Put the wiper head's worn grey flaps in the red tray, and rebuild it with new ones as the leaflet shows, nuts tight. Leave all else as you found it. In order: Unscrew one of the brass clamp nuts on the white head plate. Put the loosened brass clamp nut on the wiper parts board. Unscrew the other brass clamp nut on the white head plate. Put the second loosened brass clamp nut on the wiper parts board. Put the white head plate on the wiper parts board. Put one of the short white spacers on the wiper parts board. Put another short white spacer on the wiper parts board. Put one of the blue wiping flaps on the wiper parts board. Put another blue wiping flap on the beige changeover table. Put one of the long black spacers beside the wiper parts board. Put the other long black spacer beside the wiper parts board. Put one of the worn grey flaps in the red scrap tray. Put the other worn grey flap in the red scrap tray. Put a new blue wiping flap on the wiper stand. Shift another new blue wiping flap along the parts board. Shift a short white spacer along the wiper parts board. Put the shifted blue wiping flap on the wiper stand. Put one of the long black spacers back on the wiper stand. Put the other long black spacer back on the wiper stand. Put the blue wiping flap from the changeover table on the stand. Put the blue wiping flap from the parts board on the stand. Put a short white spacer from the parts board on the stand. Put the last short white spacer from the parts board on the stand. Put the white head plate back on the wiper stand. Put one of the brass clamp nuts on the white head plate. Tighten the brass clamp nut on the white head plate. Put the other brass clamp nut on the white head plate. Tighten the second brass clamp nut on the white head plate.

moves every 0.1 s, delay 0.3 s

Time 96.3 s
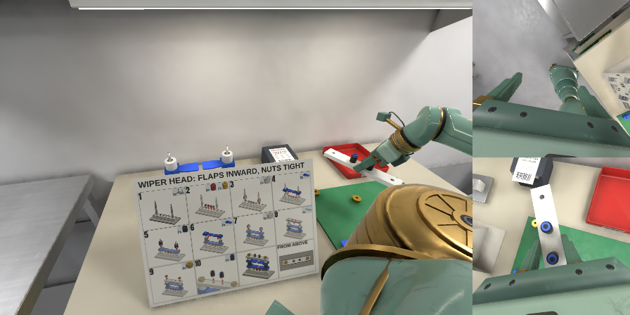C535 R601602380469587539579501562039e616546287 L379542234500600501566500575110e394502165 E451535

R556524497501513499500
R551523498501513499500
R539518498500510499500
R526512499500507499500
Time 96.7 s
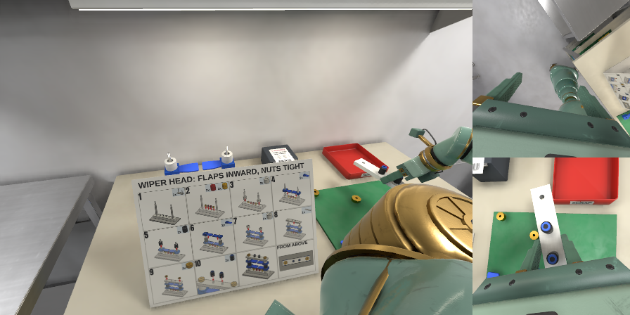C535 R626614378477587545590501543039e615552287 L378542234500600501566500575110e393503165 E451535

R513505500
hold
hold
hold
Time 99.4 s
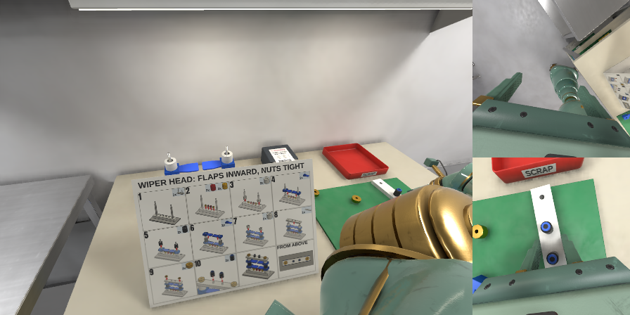C535 R644637377486587548596500529039e610566297 L378542234500600501566500575110e393503165 E451535

hold
R500499500
hold
hold
hold
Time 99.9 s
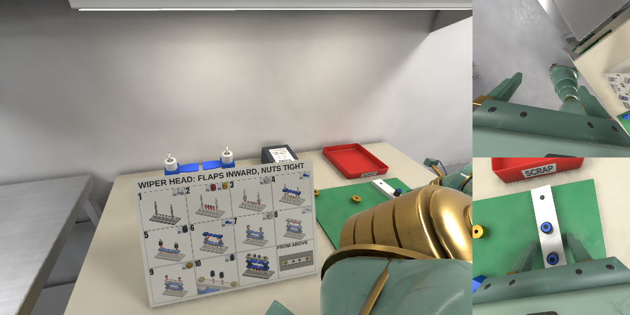C535 R645637377486587548596500529060e610566297 L378542234500600501566500575110e393503165 E451535

hold
hold
R501500499
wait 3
R499487500
R498475500e508488489
R494469501500499500500e509485489
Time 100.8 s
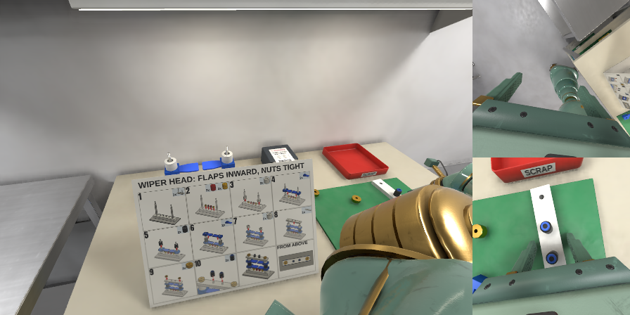C535 R645637377486587548596500529060e610566297 L378542234500600501566500575110e393503165 E451535

R486468505500497500500e507483489
R470470511500493500500
R455474516500490501500
R445476519500488501500
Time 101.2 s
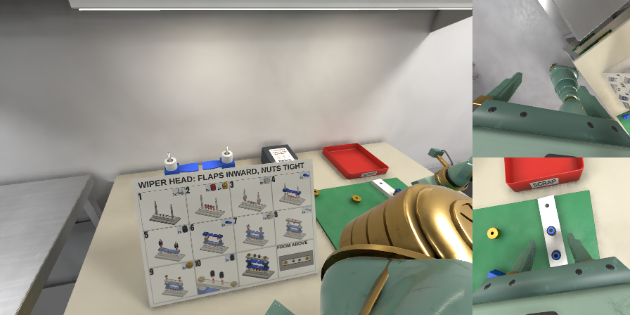C535 R643626377486587548595500530060e612561294 L378542234500600501566500575110e393502165 E451535

R441478519500487500500
R439480517500486500500e499490511
R439481516500486501500e497494513
R438482515500487501500e495494517
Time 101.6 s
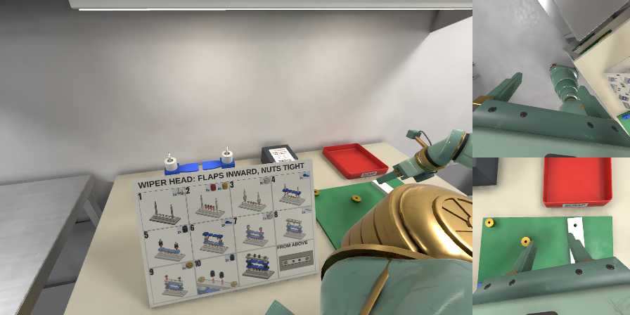C535 R623615385479587545590500544060e614554292 L378542234500600501566500575110e393503165 E451535

R438483514500487501503e494493520
R438484512500486501500e493494521
R437484510500486500500e490494525
R437484508500486500495e489494525
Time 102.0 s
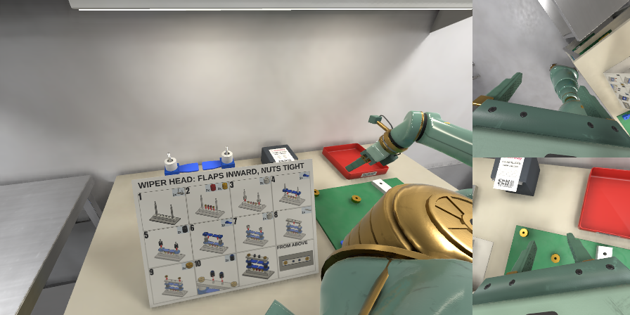C535 R597607392470587540580500561060e613549298 L378542234500600501566500575110e393502165 E451535

R437485507500486500494e487494526
R437485505500486501500e485495528
R437486504500486501500e482496529
R437486502500486501500e480496530
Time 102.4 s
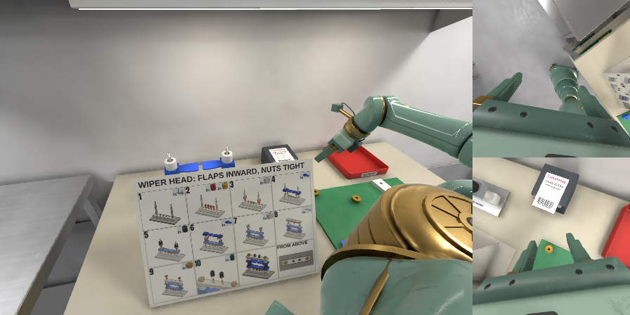C535 R569600396463587533565500576057e609546308 L379542234500600501566500575110e393502165 E451535

R437487500500486500500e477496530
R436487499500486500500
R436488497500486500503
R436489495500486501500
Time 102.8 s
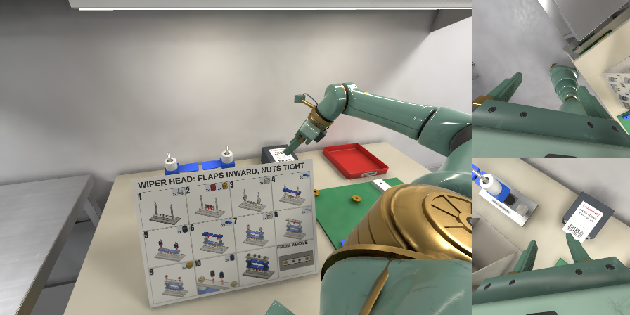C535 R542594398456587524548500588057e602544321 L378542234500600501566500575110e393503165 E451535

R437489494500486501497
R437489492500486500500
R437490491500486500500
R437491489501486501500
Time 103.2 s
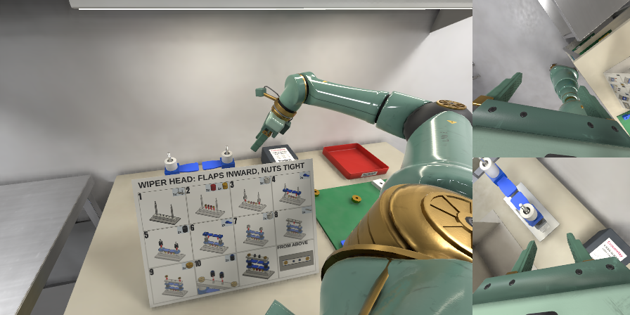C535 R513589397452587514528500596060e589542334 L379542234500600501566500575110e394502165 E451535

R438492487501486501500e455492520
R438493486500486501500
R438493485500487500500
R440496484500488500500
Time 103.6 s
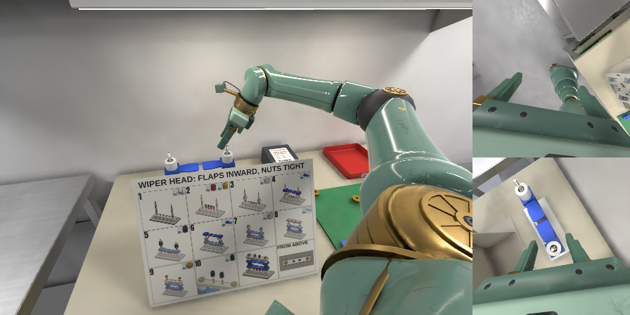C535 R486586393450587503507500600056e571540345 L379542234500600501566500575110e394502165 E451535

R445498484501488501500
R459500487501491501500
R473501491500494501500
R487500495500497501500
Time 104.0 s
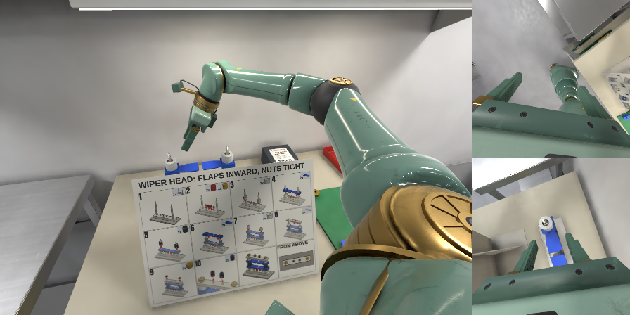C535 R456584386451587492485500599056e544537352 L379542234500600501566500575110e394502165 E451535

hold
hold
R501500500
hold
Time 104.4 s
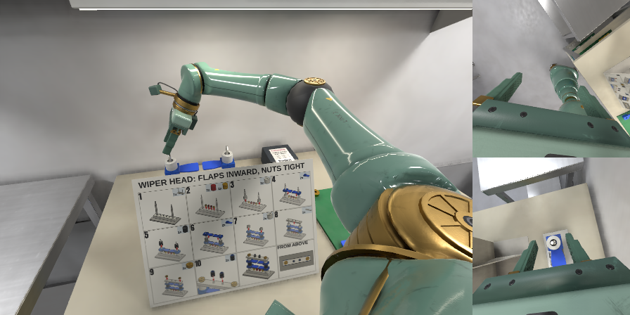C535 R448584384451587489479500598056e537537352 L379542234500600501566500575110e394502165 E451535

hold
hold
R501510500
R500520500
R500528500
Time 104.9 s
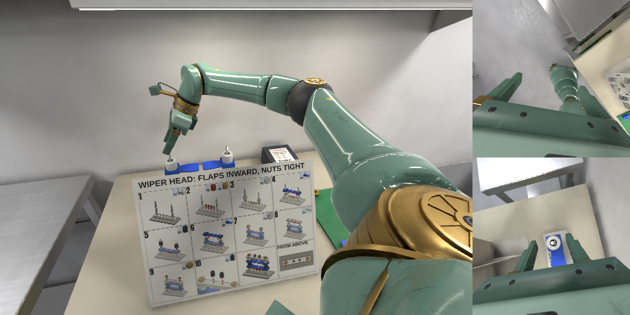C535 R448584384451586490479500598056e537537352 L378542234500600501566500575110e394503165 E451535

R500531500
R501526499
R501518499
R501509500
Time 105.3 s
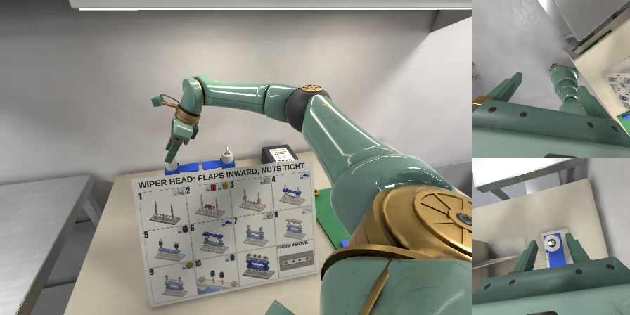C535 R448593384451587489479500598056e537541352 L378542234500600501566500575110e394502165 E451535

hold
hold
R500499500500500500460
R500499500500500500460
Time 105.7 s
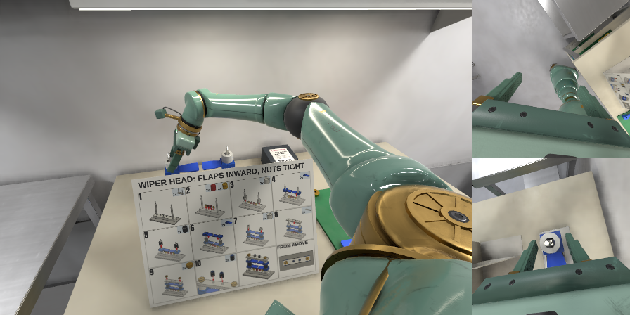C535 R448600384451586489479500598056e537545352 L378542234500600501566500575110e394503165 E451535

R500499499500500500460
hold
hold
hold
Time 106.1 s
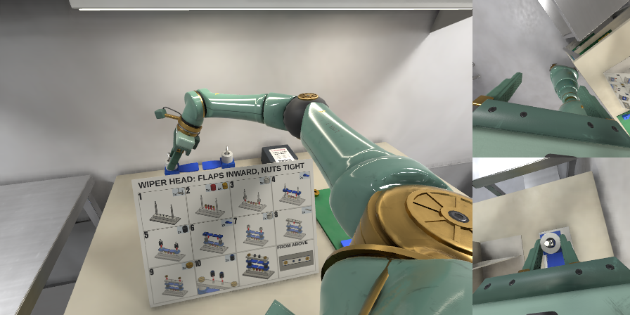C535 R448600384451587489479500598033e536545352 L378542234500600501566500575110e394503165 E451535

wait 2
R500487500
R500474500
R501462500
R503456500
R512461500500501500500
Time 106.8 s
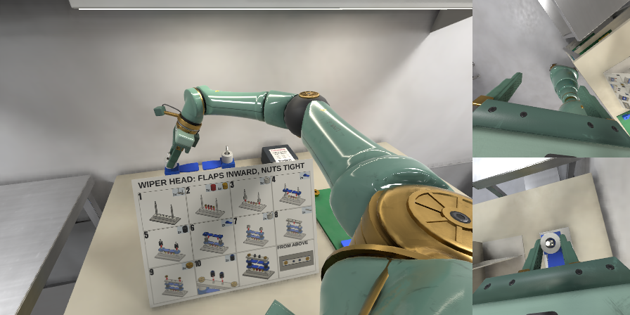C535 R448595384451587489479500598033e537542352 L378542234500600501566500575110e394502165 E451535

R525472500500503499500
R543484501500505500500e542492497
R556495501500507500500
R562503501499508500500
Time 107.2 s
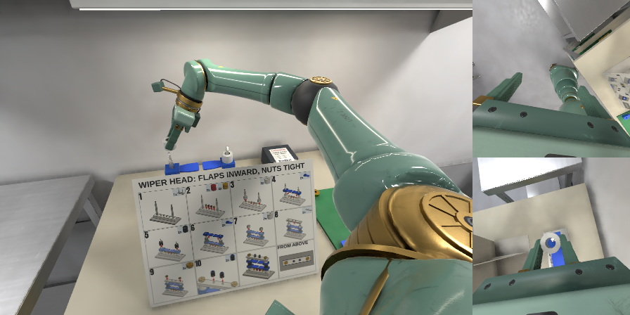C535 R454579384451587491481500598033e543536352 L379542234500600501566500575110e394503165 E451535

R563509501499508499500
R563514501499507499500
R562516501499507500500
R563518501500508500500
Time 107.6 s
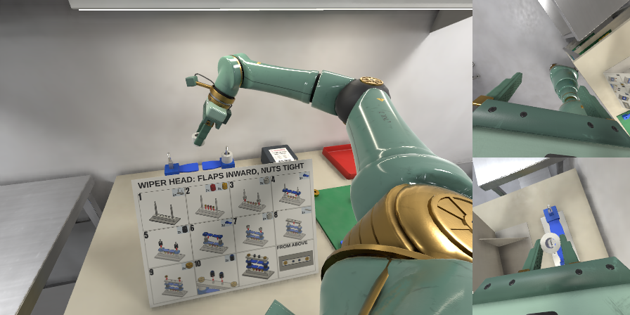C535 R479580384450586497493499600033e567537347 L378542234500600501566500575110e393503165 E451535

R562518501500508499500
R561520501499507499500
R561521501499507500500e534509469
R561521502500508500500e531509469
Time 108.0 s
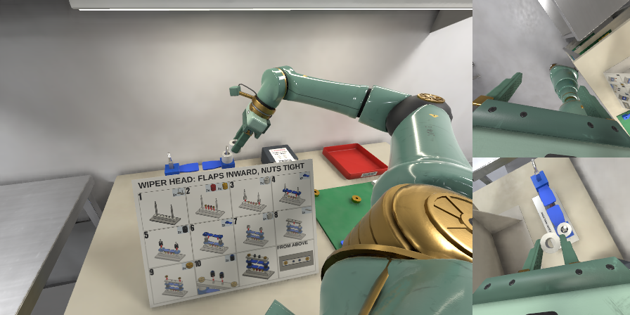C535 R506587385450586503505499600033e587541335 L378542234500600501566500575110e393503165 E451535

R560521501500508499500e527508470
R559522501500507499500e523506472
R559523501500507500500e519505474
R559523502500508500500e516505475
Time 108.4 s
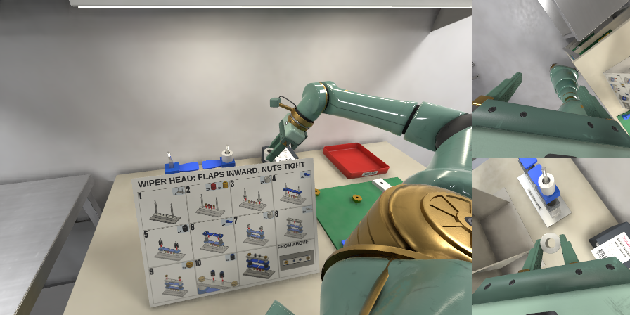C535 R529594385450586507515500599033e598543325 L379541234500600501566500575110e394502164 E451535

R559524502500508499500e513505479
R558525502500508499500e510505482
R558525502500508500500e508506485
R556525501500507500500e504509489 Le500500500
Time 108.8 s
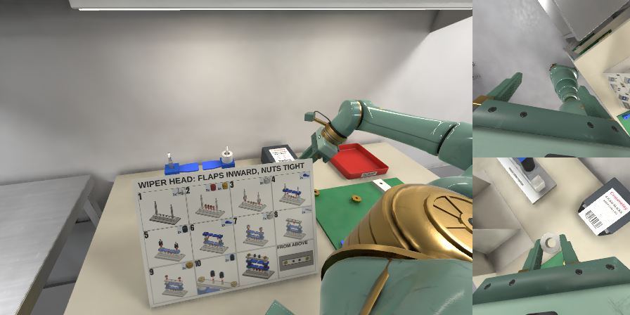C535 R555605385451586513526500597033e606547313 L379542234500600501566500575110e393502165 E451535

R551524501500506499500
R538521501501505499500
R524516501501504499500
R512508500
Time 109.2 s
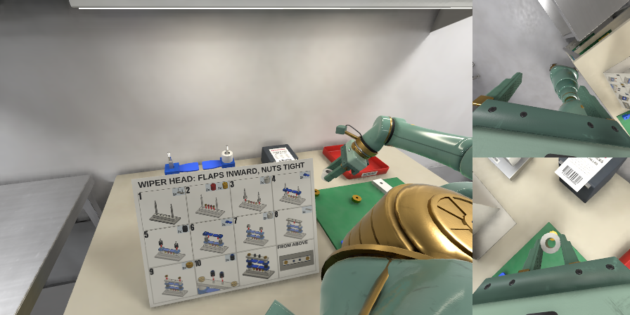C535 R579616386453586517536501593033e610550307 L379542234500600501566500575110e394503165 E451535

hold
hold
hold
hold
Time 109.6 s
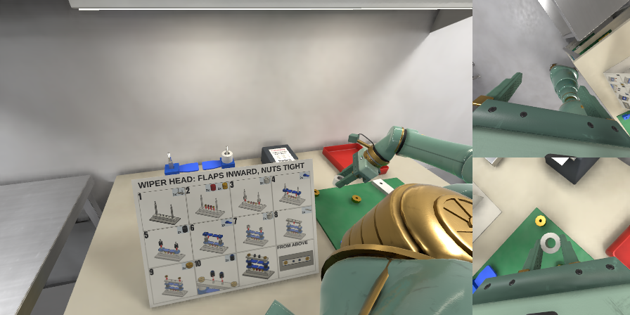C535 R589622386454587520540500592033e610552306 L378542234500600501566500575110e393503165 E451535

hold
R499509500
R499520501
R500525501
R500525501
R501521500e495514505
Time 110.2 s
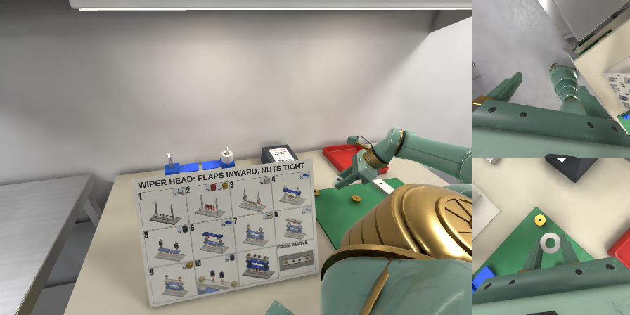C535 R588626386454587520540500592033e609554307 L378542234500600501566500575110e393503165 E451535

R501515499
R500508499
hold
hold
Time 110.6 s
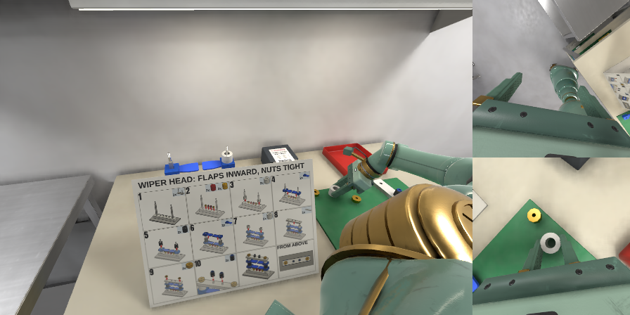C535 R588635386454587520540500592033e607558309 L378542234500600501566500575110e393503165 E451535

hold
R500500500500500500523
hold
hold
hold
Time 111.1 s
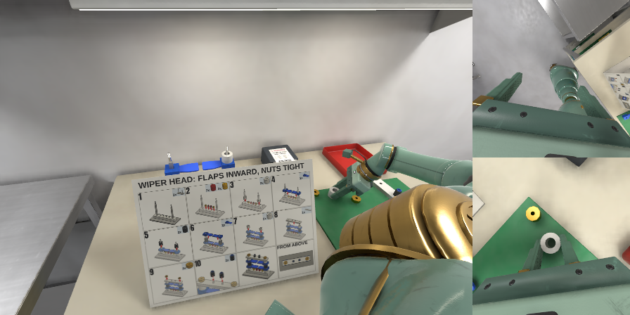C535 R588636386454587520540500592033e606559309 L378542234500600501566500575110e393503165 E451535

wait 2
R500488500
R498477500
R487472499500497500500
R474471501500495500500
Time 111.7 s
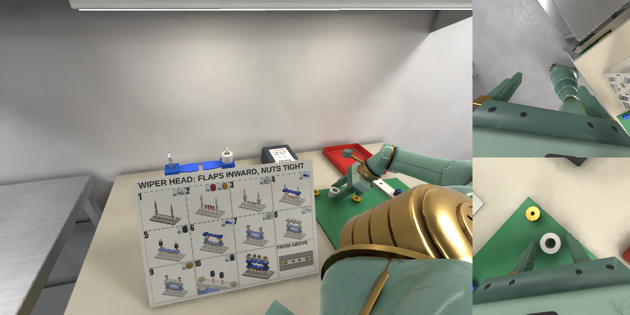C535 R588636386454587520540500592056e607558309 L378542234500600501566500575110e393503165 E451535

R460469503499493500500
R451469503499491500500e496490511
R446470503500489501500
R445470503500489501500
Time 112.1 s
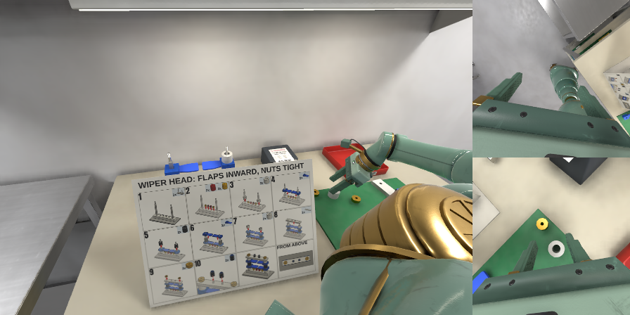C535 R582625387454587519537499593056e608553308 L378542234500600501566500575110e393503165 E451535

R445471503500490500500
R445472503500490500500
R444473503500489501500
R444473503500489501500
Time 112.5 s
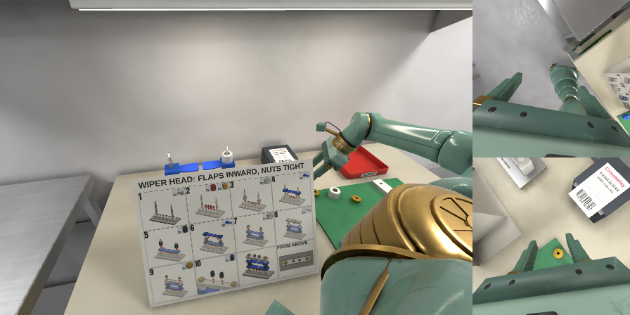C535 R557610388451587510521500598056e604547317 L378542234500600501566500575110e393503165 E451535

R444474503500489500500
R444475503500490500500
R444475503500490501500
R444476503500489501500
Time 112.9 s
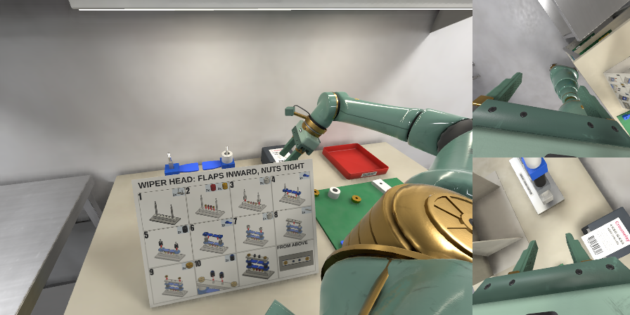C535 R533599390450587503505500600056e595544329 L378542234500600501566500575110e393503165 E451535

R446478503500489500500
R449481503500491500500
R461488502500493500500e468491517
R474495501500495501500e479492510
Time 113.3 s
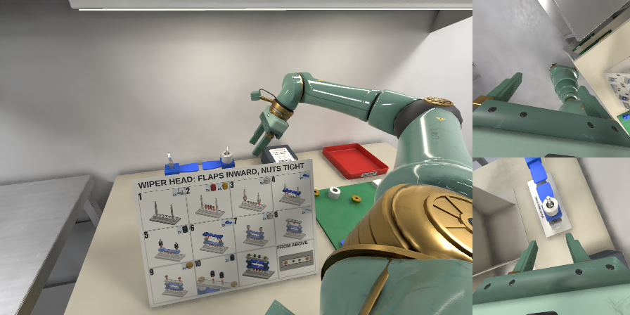C535 R508588392450587494489500599056e579540341 L378542234500600501566500575110e393503165 E451535

R488498501
R497499500
R500499500501500500500
hold
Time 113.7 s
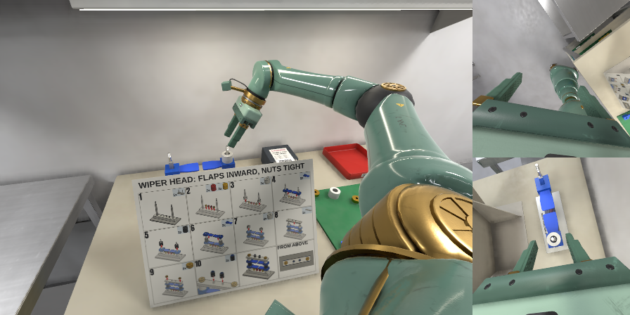C535 R494584393451587489479501598056e570537346 L378542234500600501566500575110e394503165 E451535

hold
R501510500
R501521500
R500528499
